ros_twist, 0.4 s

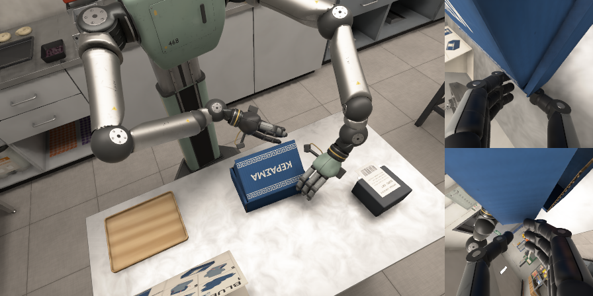R 472 120 162, 65 66 -38, -59 11 -80, 18, tips 0 -18 145, 23 17 146, 0 17 147, -23 17 147. L 648 99 54, 4 -65 -76, -12 75 -65, 15, tips 0 17 145, 23 -16 146, 0 -15 146, -23 -16 146. Base. Camera 896 -281 867, -56 24 -80, 52 85 -11

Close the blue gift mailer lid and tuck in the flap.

right_twist: {linear: {x: 0.005, y: -0.002, z: -0.001}, angular: {x: 0.00, y: 0.02, z: -0.01}}
right_gripper: {position: 0.020}
right_thumb: {thumb_x: 0.000, thumb_y: -0.003, thumb_z: 0.000}
right_index: {index_x: 0.000, index_y: 0.003, index_z: 0.000}
right_middle: {middle_x: 0.000, middle_y: 0.000, middle_z: 0.000}
right_ring: {ring_x: 0.000, ring_y: 0.002, ring_z: 0.000}
left_twist: {linear: {x: -0.001, y: -0.002, z: 0.000}, angular: {x: 0.00, y: 0.00, z: 0.00}}
left_gripper: {position: 0.015}
left_thumb: {thumb_x: 0.000, thumb_y: 0.000, thumb_z: 0.000}
left_index: {index_x: 0.000, index_y: 0.000, index_z: 0.000}
left_middle: {middle_x: 0.000, middle_y: 0.000, middle_z: 0.000}
left_ring: {ring_x: 0.000, ring_y: 0.000, ring_z: 0.000}
cmd_vel: {linear: {x: 0.000, y: 0.000}, angular: {z: 0.000}}
